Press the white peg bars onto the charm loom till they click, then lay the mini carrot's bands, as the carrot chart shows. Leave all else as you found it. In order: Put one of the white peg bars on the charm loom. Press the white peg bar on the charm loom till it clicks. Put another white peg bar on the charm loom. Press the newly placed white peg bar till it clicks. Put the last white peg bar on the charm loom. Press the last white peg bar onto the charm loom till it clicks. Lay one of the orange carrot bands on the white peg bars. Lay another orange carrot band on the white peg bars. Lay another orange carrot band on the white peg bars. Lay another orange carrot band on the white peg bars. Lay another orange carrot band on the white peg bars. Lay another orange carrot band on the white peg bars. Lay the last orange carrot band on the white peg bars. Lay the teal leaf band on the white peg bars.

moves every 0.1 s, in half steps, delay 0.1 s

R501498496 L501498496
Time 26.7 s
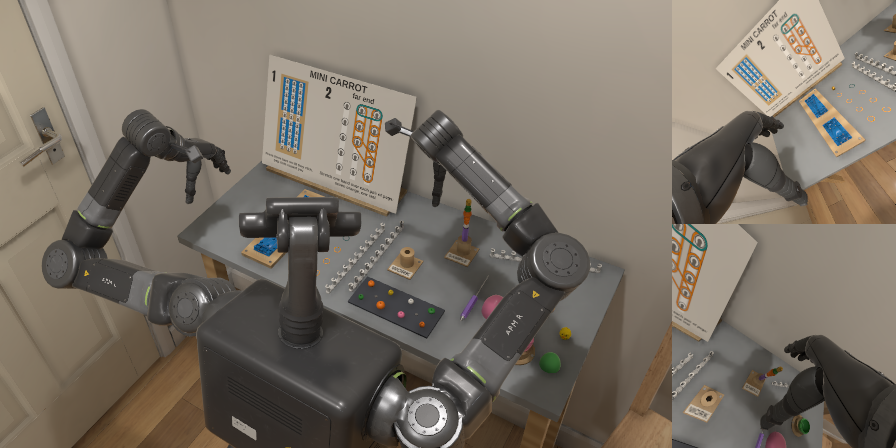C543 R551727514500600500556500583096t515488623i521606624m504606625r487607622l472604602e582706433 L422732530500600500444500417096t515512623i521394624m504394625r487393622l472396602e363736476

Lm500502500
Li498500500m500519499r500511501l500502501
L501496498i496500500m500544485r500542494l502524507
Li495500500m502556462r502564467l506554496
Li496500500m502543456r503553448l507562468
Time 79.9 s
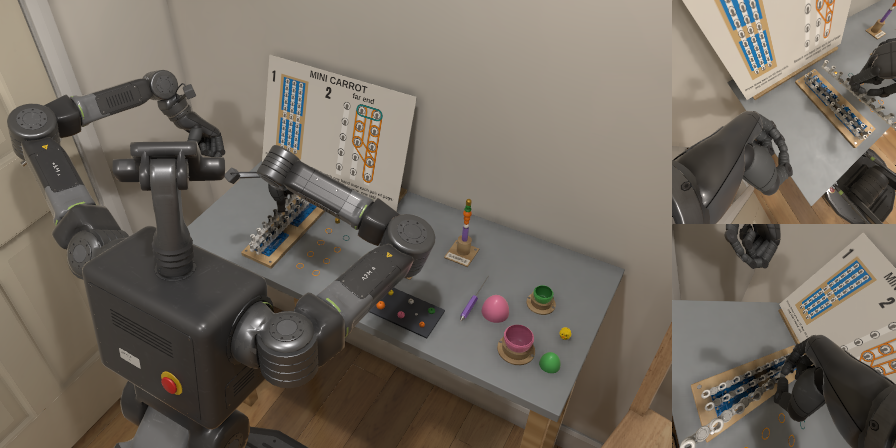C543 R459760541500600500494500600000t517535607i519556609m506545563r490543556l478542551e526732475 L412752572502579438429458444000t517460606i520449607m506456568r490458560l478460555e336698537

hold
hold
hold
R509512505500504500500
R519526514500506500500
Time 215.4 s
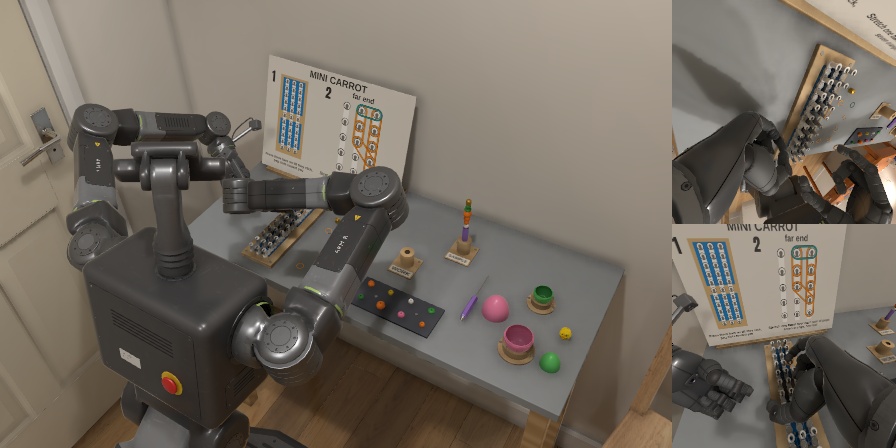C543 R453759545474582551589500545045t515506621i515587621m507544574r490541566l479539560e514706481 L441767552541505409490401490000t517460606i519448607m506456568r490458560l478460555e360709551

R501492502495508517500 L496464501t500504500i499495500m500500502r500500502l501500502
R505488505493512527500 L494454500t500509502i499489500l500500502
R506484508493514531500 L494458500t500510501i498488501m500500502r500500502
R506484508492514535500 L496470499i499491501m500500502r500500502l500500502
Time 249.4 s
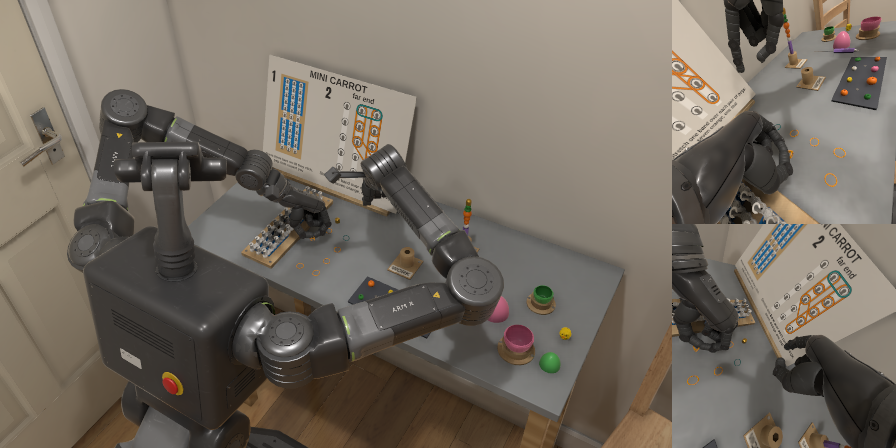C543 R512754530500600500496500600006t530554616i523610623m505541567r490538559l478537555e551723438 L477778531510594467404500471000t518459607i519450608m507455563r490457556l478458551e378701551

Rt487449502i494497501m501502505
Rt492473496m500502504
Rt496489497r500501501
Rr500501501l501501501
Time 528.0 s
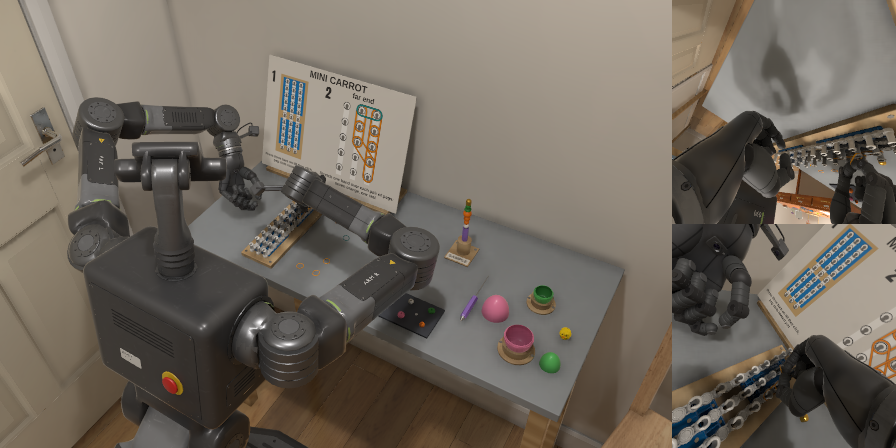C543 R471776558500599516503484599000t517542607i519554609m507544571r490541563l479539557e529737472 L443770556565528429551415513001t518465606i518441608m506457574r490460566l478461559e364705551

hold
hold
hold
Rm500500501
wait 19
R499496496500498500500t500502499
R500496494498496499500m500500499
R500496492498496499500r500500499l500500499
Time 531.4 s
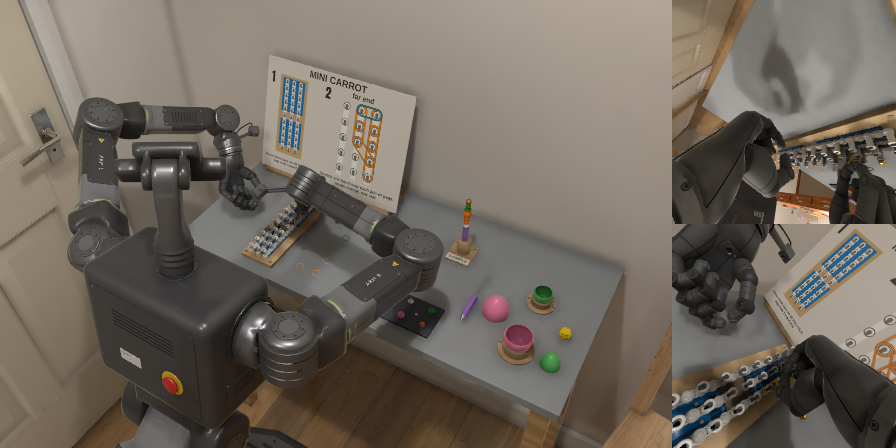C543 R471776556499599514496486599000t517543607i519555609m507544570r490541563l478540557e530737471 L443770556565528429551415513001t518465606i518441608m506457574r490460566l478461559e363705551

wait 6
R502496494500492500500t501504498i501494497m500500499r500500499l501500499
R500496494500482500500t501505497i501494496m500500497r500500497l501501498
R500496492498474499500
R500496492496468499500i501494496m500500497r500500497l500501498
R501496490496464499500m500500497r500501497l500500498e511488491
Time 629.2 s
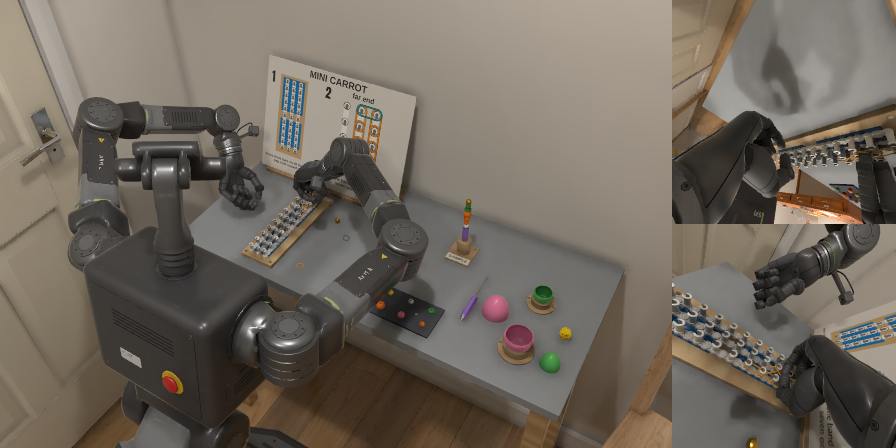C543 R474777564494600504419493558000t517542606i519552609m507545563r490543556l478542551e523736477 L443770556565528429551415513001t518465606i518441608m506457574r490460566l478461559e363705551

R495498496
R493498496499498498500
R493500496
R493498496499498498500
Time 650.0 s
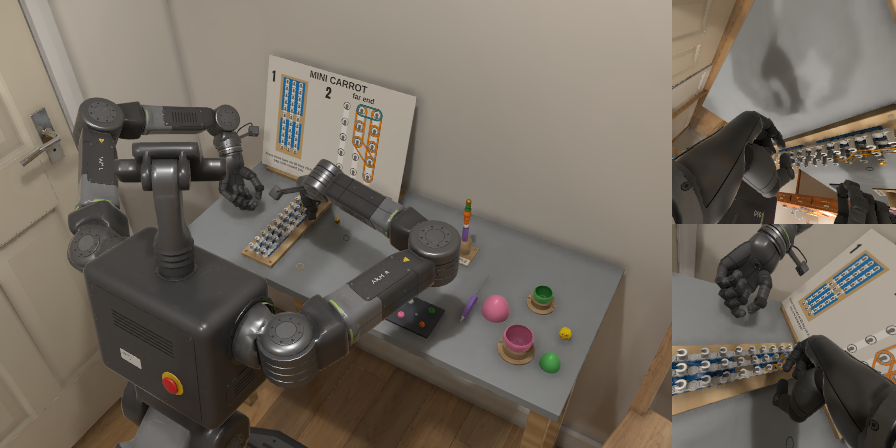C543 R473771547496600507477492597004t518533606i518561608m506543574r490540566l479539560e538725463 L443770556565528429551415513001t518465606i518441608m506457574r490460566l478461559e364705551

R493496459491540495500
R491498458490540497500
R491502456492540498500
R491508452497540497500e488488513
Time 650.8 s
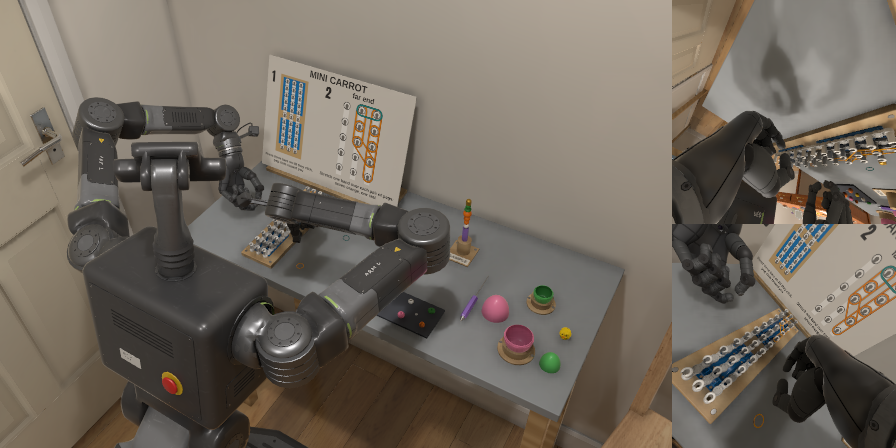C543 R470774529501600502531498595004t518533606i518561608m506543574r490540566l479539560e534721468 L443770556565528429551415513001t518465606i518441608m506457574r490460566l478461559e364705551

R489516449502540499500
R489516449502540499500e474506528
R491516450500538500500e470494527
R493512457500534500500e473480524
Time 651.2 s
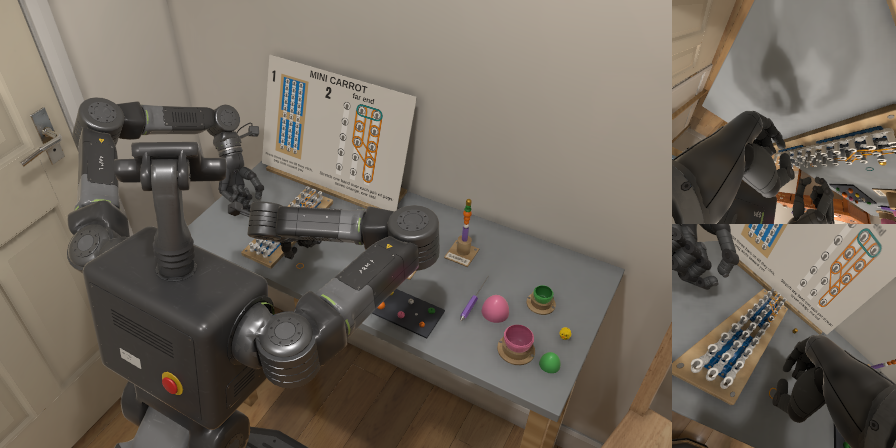C543 R468777519501600503556497583004t518533606i518561608m506543574r490540566l479539560e529724472 L443770556565528429551415513001t518465606i518441608m506457574r490460566l478461559e364705551

R495508465501526498500e474472520
R498504479501516498500e484480512
hold
hold
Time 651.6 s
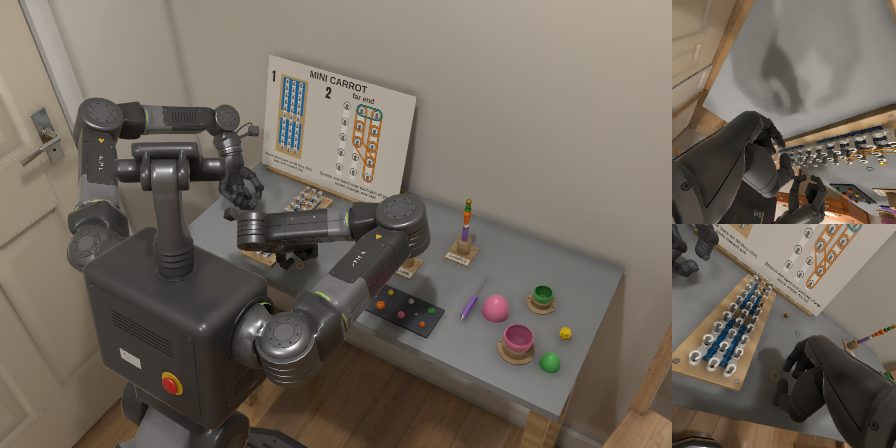C543 R467779514503600503568496573004t518533606i518561608m506543574r490540566l479539560e525719476 L443770556565528429551415513001t518465606i518441608m506457574r490460566l478461559e364705551

hold
hold
R499510498
R499520496
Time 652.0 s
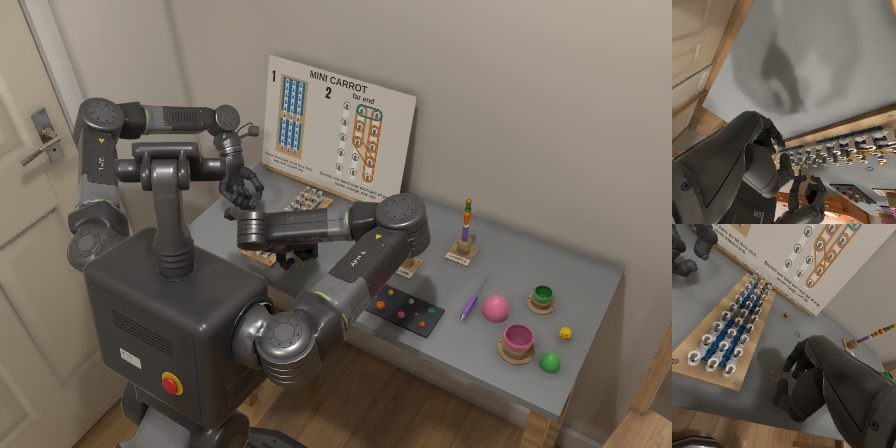C543 R467779514503600503568496573004t518533606i518561608m506543574r490540566l479539560e525719476 L443770556565528429551415513001t518465606i518441608m506457574r490460566l478461559e364705551

R502528494
R502524494
R501518496
R501510498
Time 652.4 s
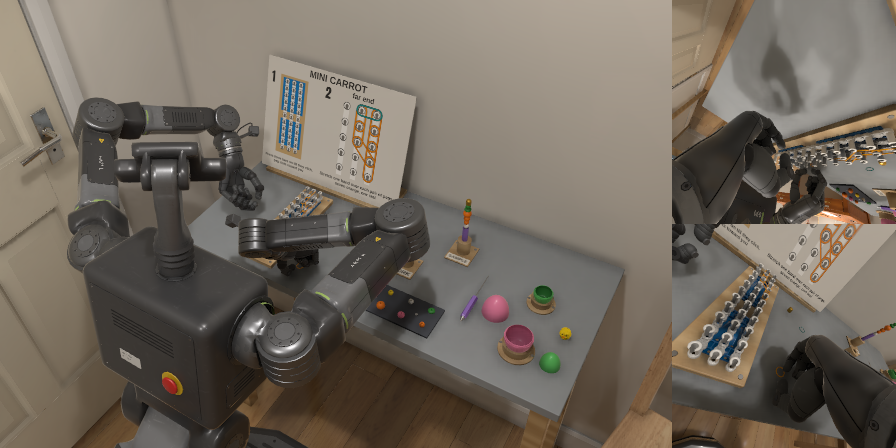C543 R467785513503600503568496573004t518533606i518561608m506543574r490540566l479539560e524722477 L443770556565528429551415513001t518465606i518441608m506457574r490460566l478461559e364705551

R501506498
R501506498
R501506498
R501506498
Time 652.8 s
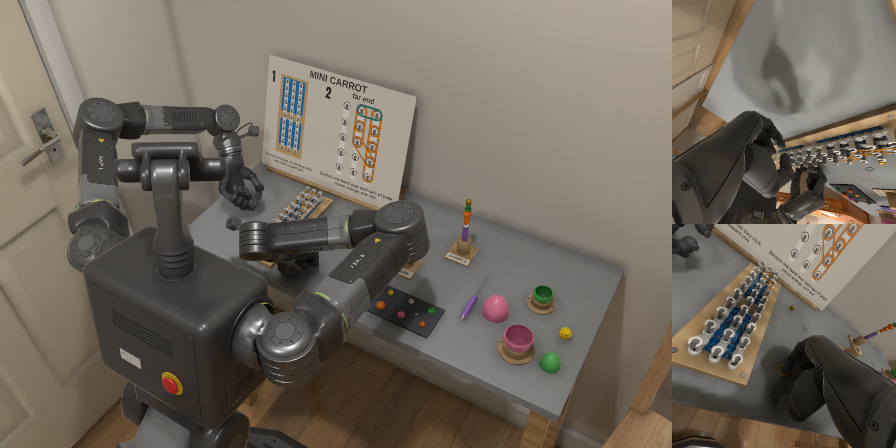C543 R467786513503600503568496573004t518533606i518561608m506543574r490540566l479539560e524724477 L443770556565528429551415513001t518465606i518441608m506457574r490460566l478461559e364705551

hold
Rt500500501
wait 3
Rt500504501i500495501
hold
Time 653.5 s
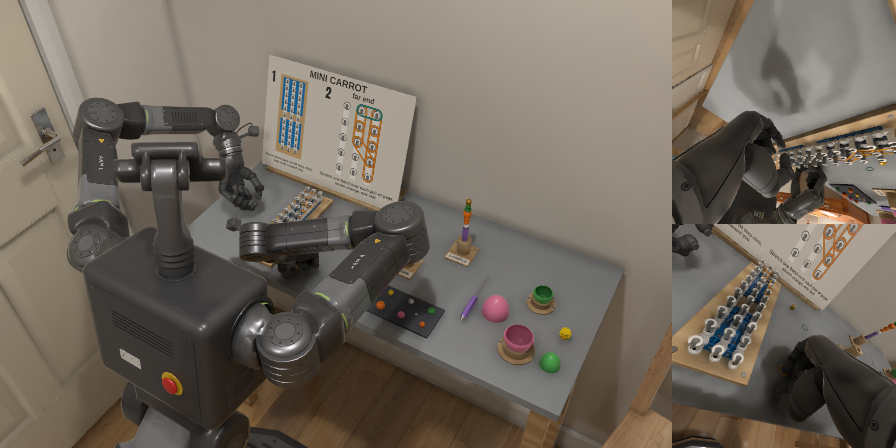C543 R467787513503600503568496573004t517533606i518561608m506543574r490540566l479539560e524724477 L443770556565528429551415513001t518465606i518441608m506457574r490460566l478461559e364705551

hold
Rt500502500i501495500
Ri501495500
Rt500501500i501495500
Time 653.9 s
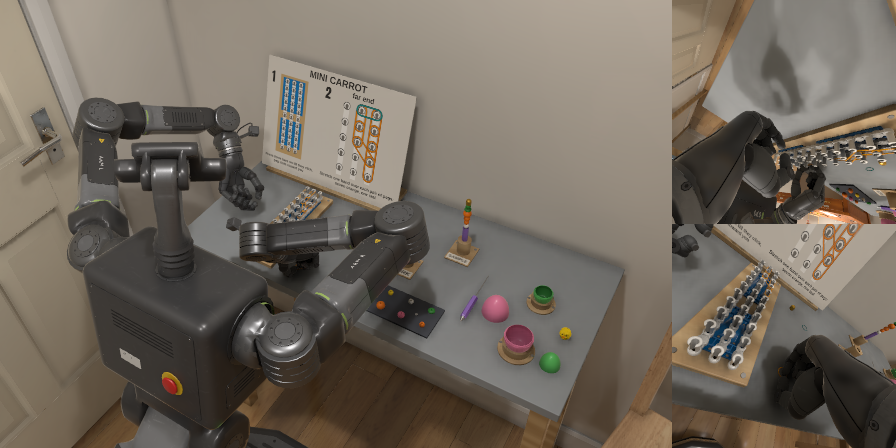C543 R468787513503600503568496573000t518538606i519555608m506543574r490540566l479539560e524724477 L443770556565528429551415513001t518465606i518441608m506457574r490460566l478461559e364705551

Rt500502500i500495499
Rt500503500i500496499
Rt500504500i500496499
Rt500504500i501496499
Rt500504500
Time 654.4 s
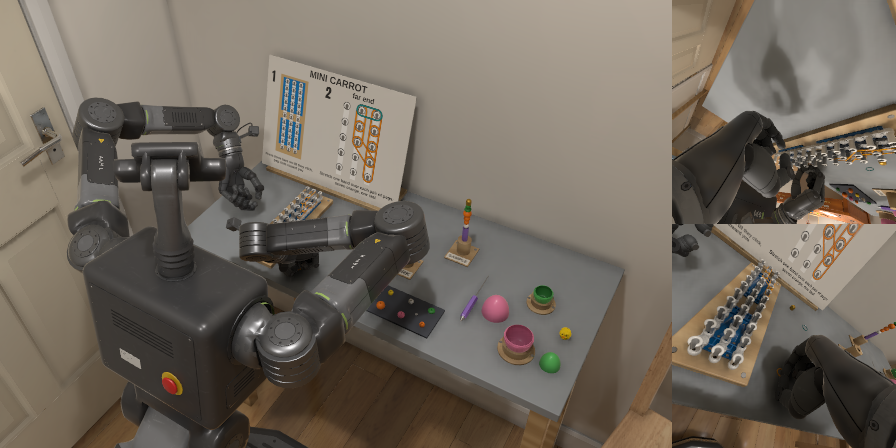C543 R467787513503600503568496573000t517540606i519551608m506543574r490540566l479539560e524724477 L443770556565528429551415513001t518465606i518441608m506457574r490460566l478461559e364705551

Rt500504500i500499500
Rt500501499i500498499r500500499
Rt500504497i500496497m500500498r500500497l500500498
Rt501505497i501494497m500500497l501500497
Ri501495497m500500497r500500497
Rm500500497r500500497l501501497
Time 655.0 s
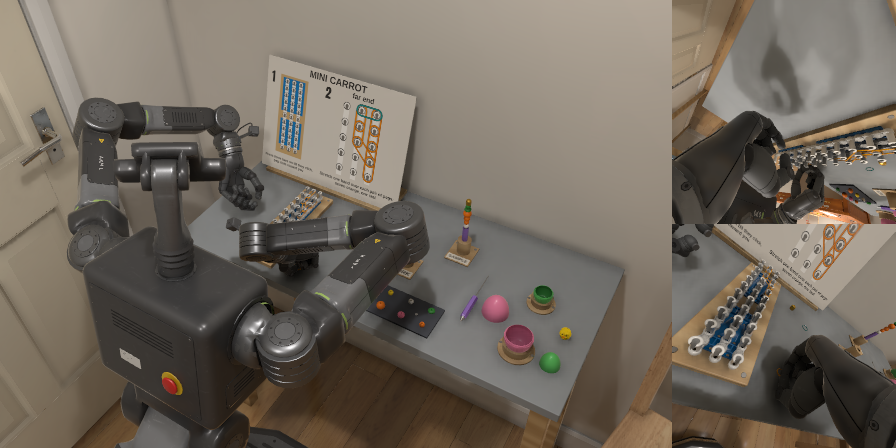C543 R467787513503600503568496573000t517540606i519551608m506544572r490540564l479539558e524724477 L443770556565528429551415513001t518465606i518441608m506457574r490460566l478461559e364705551

Rm500500497
Rm500500497r500500497l500500498
Rm500500497r500500497l500500498
Rm500500497l500500498
Rm500500497r500501497l500501498
Rm500500497l500501498
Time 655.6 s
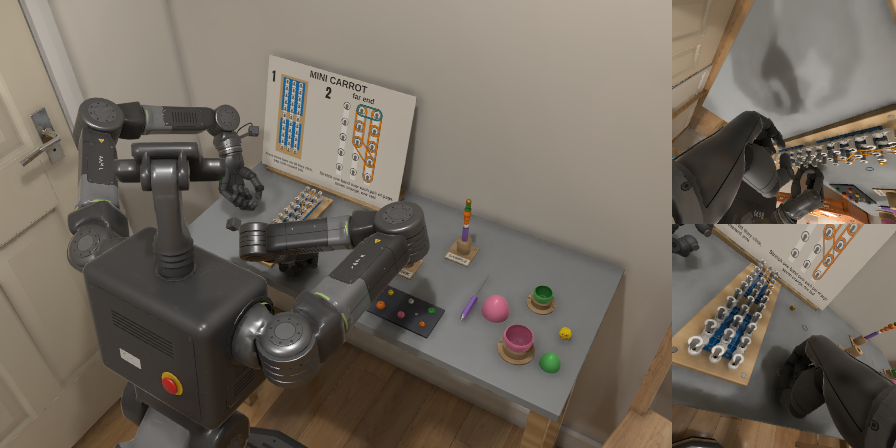C543 R467787513503600503568496573000t517540606i519551608m506544567r491540559l479540554e524724477 L443770556565528429551415513001t518465606i518441608m506457574r490460566l478461559e364705551

Rm500500497
Rm500501498r499501498l500501498
Rm500501498
Rr499501499l500501499
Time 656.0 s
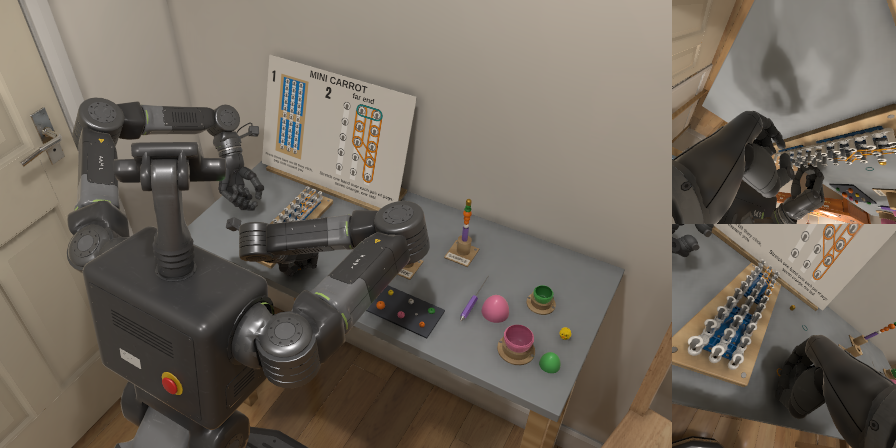C543 R467787513503600503568496573000t517540606i519551608m506544564r490542557l478541551e524724477 L443770556565528429551415513001t518465606i518441608m506457574r490460566l478461559e364705551

Rt501505498r500501500
R501496496t501504498i501496498m500500501l500500501
R501492496t501503498i501497498m500500502r500500501
R501484496m500499503r500500502l501499502
R501476498t500503499m500499503r500499503l501499502
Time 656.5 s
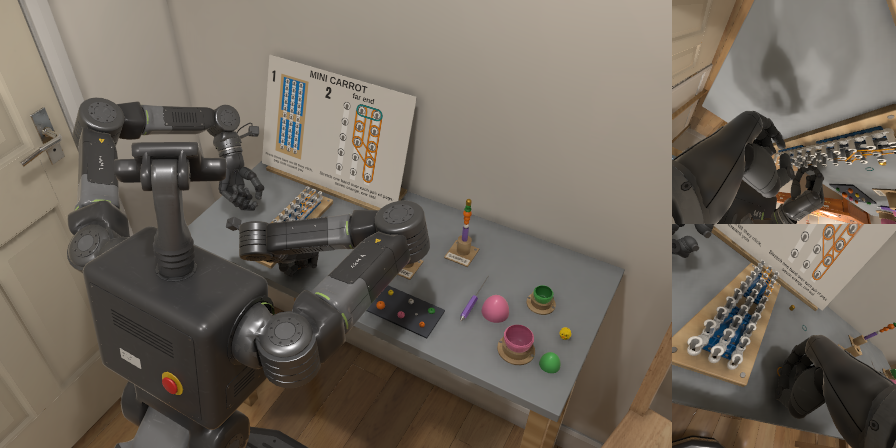C543 R468786513503600503568496573000t518540607i520551608m506545564r490542557l478542552e524724477 L443770556565528429551415513001t518465606i518441608m506457574r490460566l478461559e364705551

R501464498t500502499i500498499m500499503l501499502e503472497
R501454498r500499502l500499502e499450496
R499450498m500500502r500500502e500436494
R499454498m500500502l500500502e500450494
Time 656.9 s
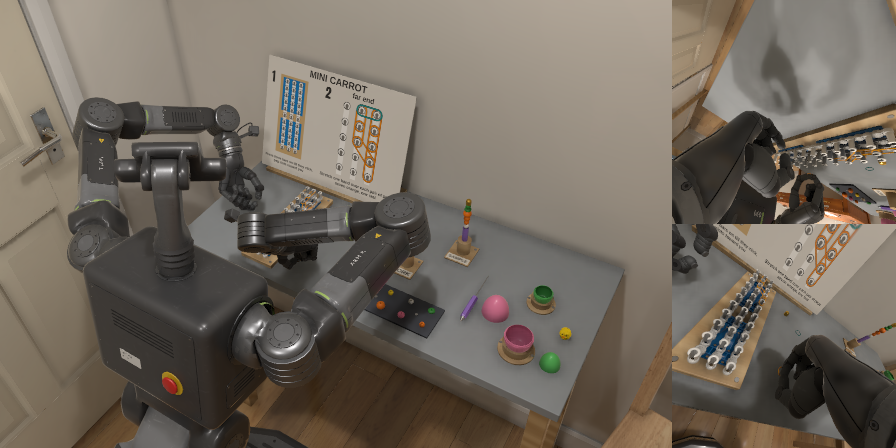C543 R468779513503600503568496573000t518540607i520551608m506543567r490541560l478540554e524719476 L443770556565528429551415513001t518465606i518441608m506457574r490460566l478461559e364705551

R499472498e501476496
Rr500500501l501500501e501490498
R502496499m500500501
hold
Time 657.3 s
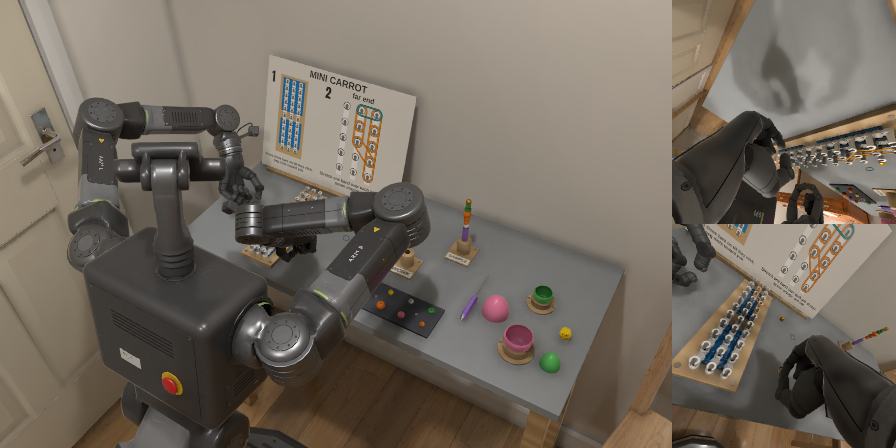C543 R467774513503600503568496573000t518540607i520551608m506543569r490541561l479540556e524712475 L443770556565528429551415513001t518465606i518441608m506457574r490460566l478461559e364705551

R501498496
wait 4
R508504508499500502500
R514508518
R520512524
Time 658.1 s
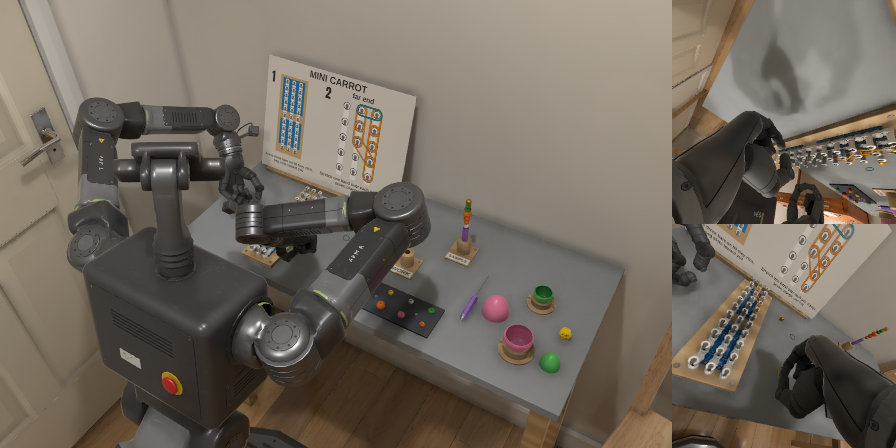C543 R468774514502600503568496573000t518540607i520551608m506543570r490541562l479540556e524712475 L443770556565528429551415513001t518465606i518441608m506457574r490460566l478461559e364705551

R518510524
R519510522498500501500
R519510522
R521510522
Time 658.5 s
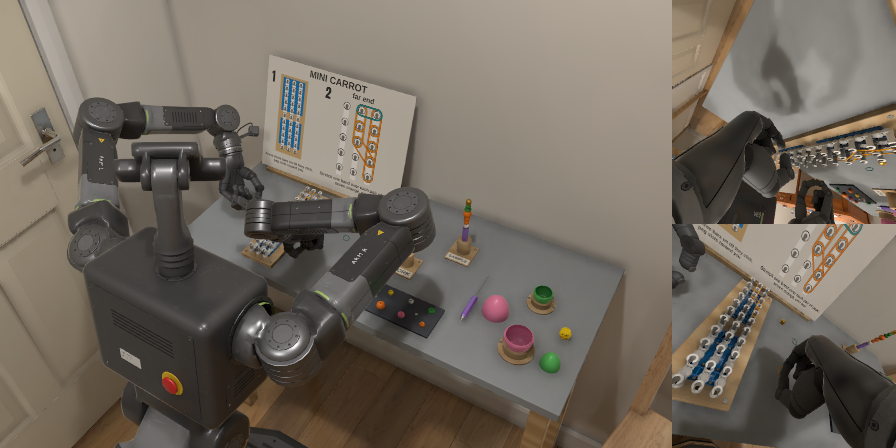C543 R471777519502600502568498573000t518540607i520551608m506543570r490541562l479540556e526714474 L443770556565528429551415513001t518465606i518441608m506457574r490460566l478461559e364705551

R518510524
R518510524499500502500
R519510522
R521510522
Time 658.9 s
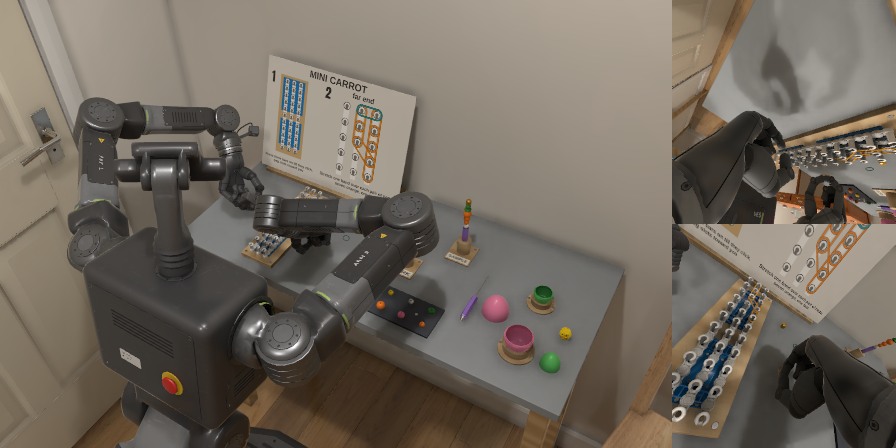C543 R475779524501600501568499573000t518540607i520551608m506543570r490541562l479540556e528716473 L443770556565528429551415513001t518465606i518441608m506457574r490460566l478461559e364705551

R517510521
R511506513
hold
hold
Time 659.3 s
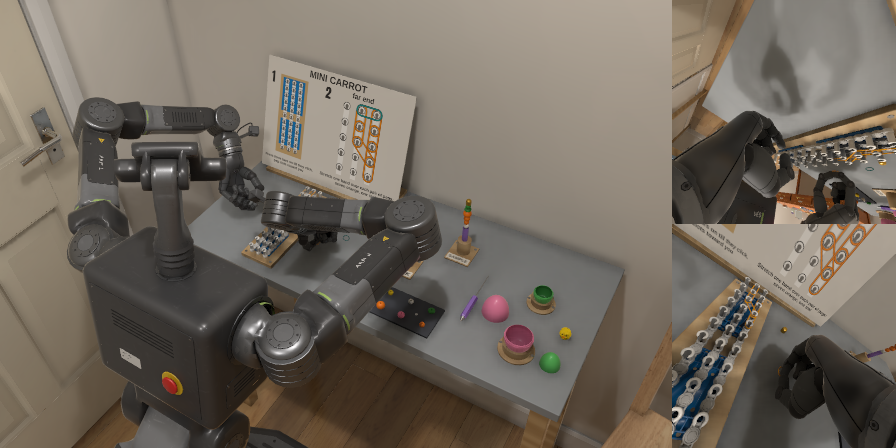C543 R478782528500600500568500573000t518540607i520551608m506543570r490541562l479540556e529717472 L443770556565528429551415513001t518465606i518441608m506457574r490460566l478461559e364705551

R501498498
hold
Rm500500501r500499501l500500501
hold
Rt500501499
Rm500500501r500500501
Ri500499499
hold
Rm500500501l500499501
hold
Rr500500501
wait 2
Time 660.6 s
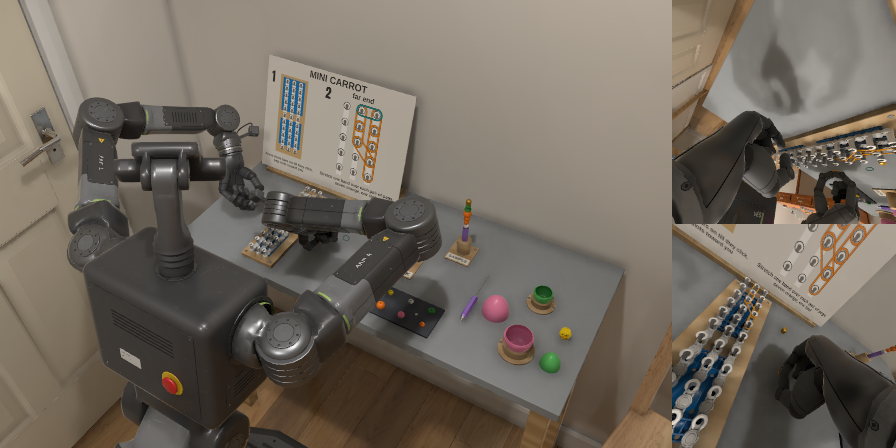C543 R478782528500600500568499573000t518540606i519551608m506543572r490540564l478539558e529717472 L443770556565528429551415513001t518465606i518441608m506457574r490460566l478461559e364705551

hold
R501504498
R501512498e499502502
R501516496
R501514498
R501510496
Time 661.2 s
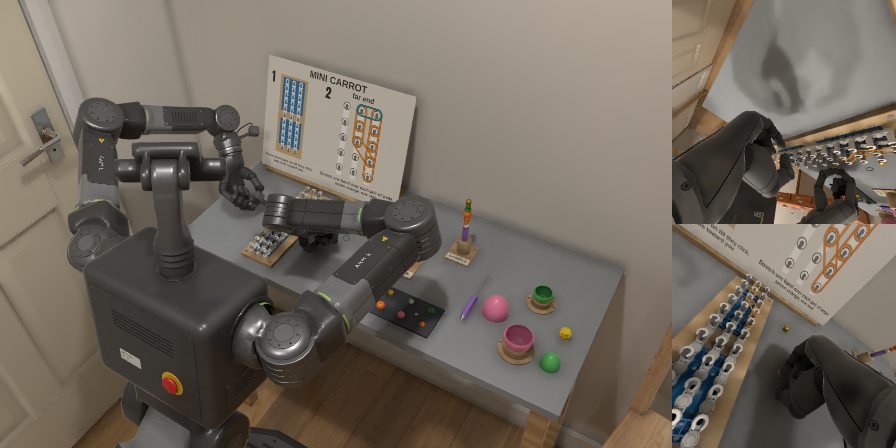C543 R478784528500600501568499573000t518540606i519551608m506543572r490541564l478539558e529718472 L443770556565528429551415513001t518465606i518441608m506457574r490460566l478461559e364705551

hold
hold
hold
R501496498t500501500i500499500m500500501
Rt500498500i499504500m500500502r500500501l501500501
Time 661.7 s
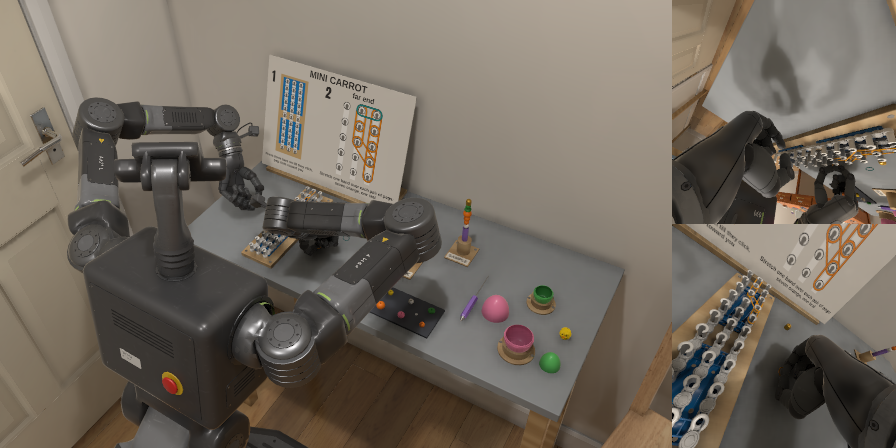C543 R478785528500600500568499573000t518540606i519551608m506543572r490541564l478539558e529719472 L443770556565528429551415513001t518465606i518441608m506457574r490460566l478461559e364705551

Rt500495500i499508500r500500502
Rt500494500i499509500m500501502l500500502
Rl500500501
hold
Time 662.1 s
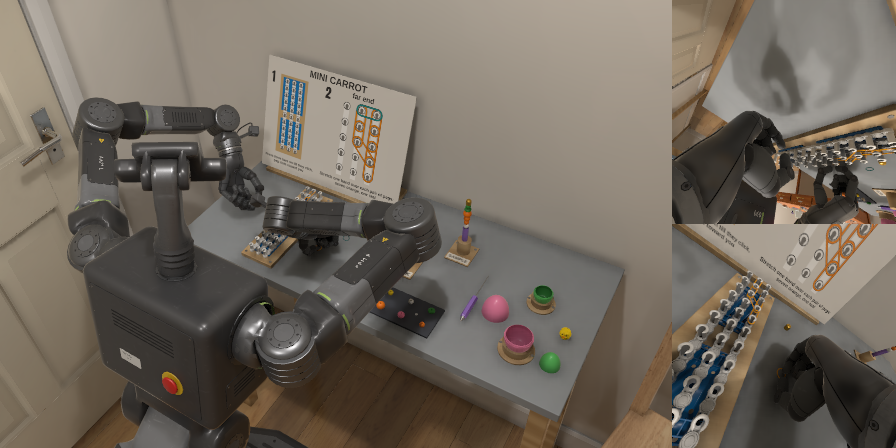C543 R478785528500600500568499573001t517535606i518559608m507544574r490540566l479539559e529719472 L443770556565528429551415513001t518465606i518441608m506457574r490460566l478461559e364705551

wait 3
R501496498
hold
R501494498
R501492498
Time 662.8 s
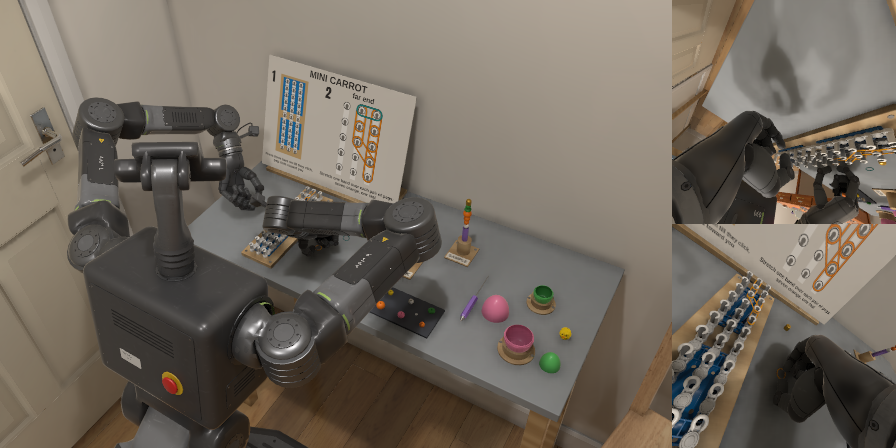C543 R478785528500600500568499573004t517534607i518561608m507544574r490541566l479539560e529719472 L443770556565528429551415513001t518465606i518441608m506457574r490460566l478461559e364705551

R501484498
R501478498
R501470496
R499474496
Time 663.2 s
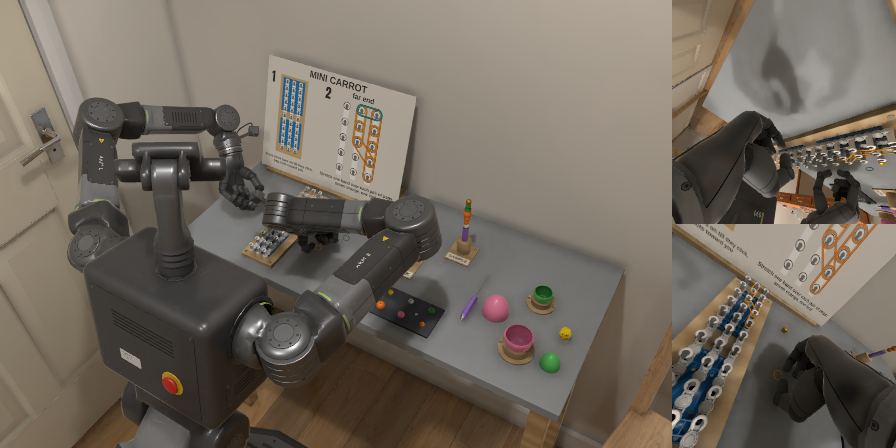C543 R479782528500600501568499573004t517534607i518561608m507544574r490541566l479539560e529717472 L443770556565528429551415513001t518465606i518441608m506457574r490460566l478461559e364705551

R499484498
hold
hold
hold
hold
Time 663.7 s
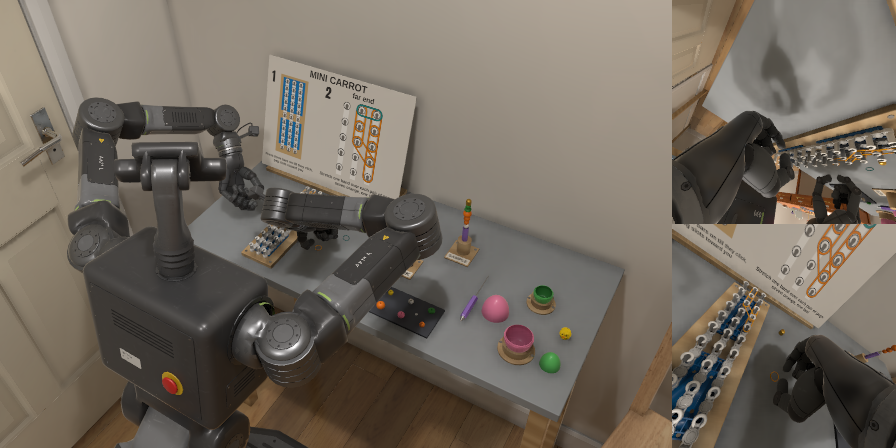C543 R478779528500600500568499573004t517534607i518561608m507544574r490541566l479539560e529716472 L443770556565528429551415513001t518465606i518441608m506457574r490460566l478461559e364705551

R499508496
R497518495502500499500
R495524495503500497500
R495522495503500497500
R497516497e496504505
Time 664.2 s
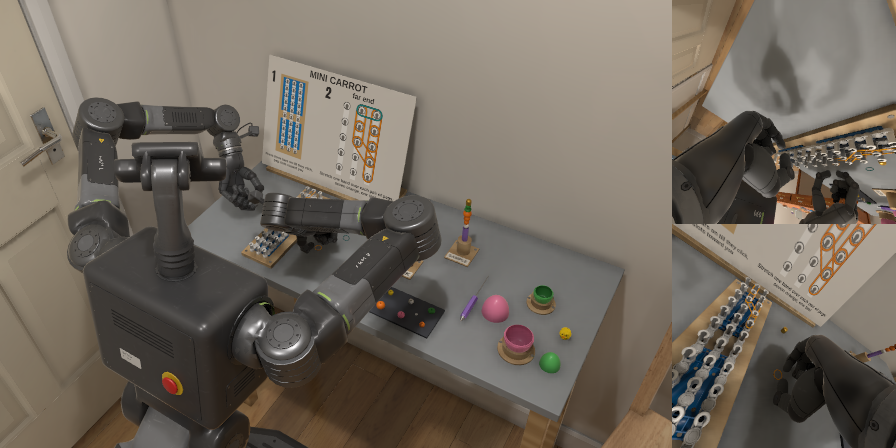C543 R478783528501600501568498573004t517534607i518561608m507544574r490541566l479539560e528718473 L443770556565528429551415513001t518465606i518441608m506457574r490460566l478461559e364705551

R501512496
R501506498
R501506498
R501506498
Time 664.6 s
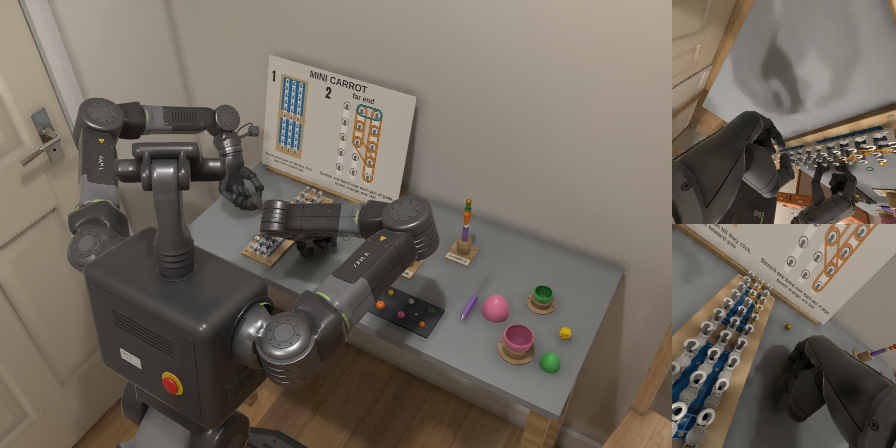C543 R478786528502600502568497573004t517534607i518561608m507544574r490541566l479539560e528719473 L443770556565528429551415513001t518465606i518441608m506457574r490460566l478461559e364705551

R501506498
hold
hold
hold
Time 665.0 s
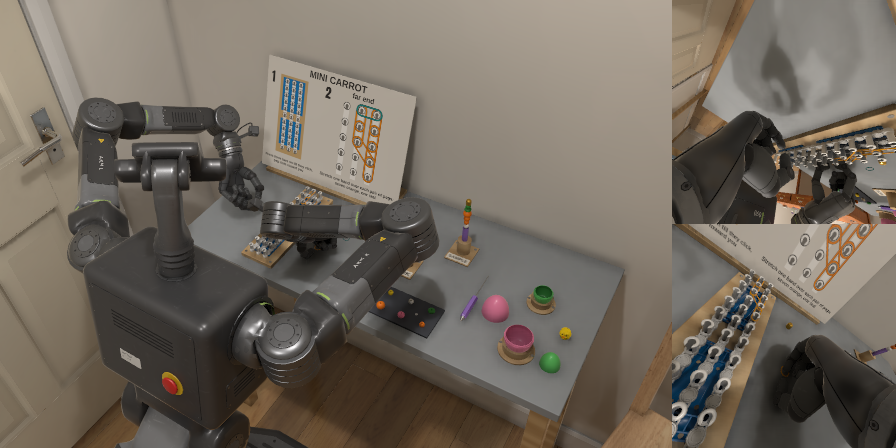C543 R478787528502600502568497573004t517534606i518560608m507544574r490541566l479539560e528719474 L443770556565528429551415513001t518465606i518441608m506457574r490460566l478461559e364705551

hold
Rt500499500
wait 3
R499502496
Ri500501501
hold
Ri499501501
hold
hold
Rt500504501i500496501
hold
Ri500495500
Rt500502500i501495500
